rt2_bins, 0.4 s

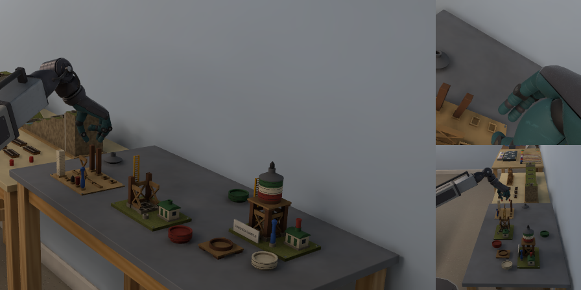R 692 205 140, 2 9 -100, 95 -31 -1, 22, tips 15 29 121, 23 66 123, 6 66 122, -9 31 78, -18 32 70. Base. Camera -386 -1318 678, 69 66 -28, 70 -71 5

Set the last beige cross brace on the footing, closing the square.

0 129 163 95 129 125 164 187 128 128 128 128 128 128 128 129 128 128 128 128 128 128 128 128 128 128
